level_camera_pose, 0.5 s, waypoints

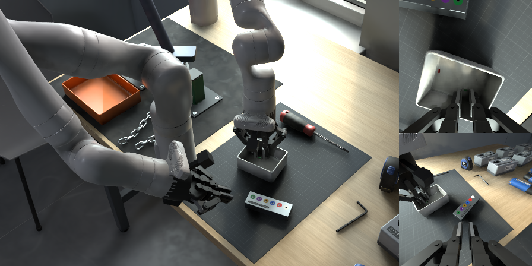R -24 893 702, 76 62 19, 22 3 -98, 11. L 75 949 881, 2 100 1, -96 1 26, 14. Camera 981, -6 71 71, 100 8 0
R494723426576562519522503402011 L519737470502600501404501526014

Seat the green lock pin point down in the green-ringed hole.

L519738470501600500404501528015
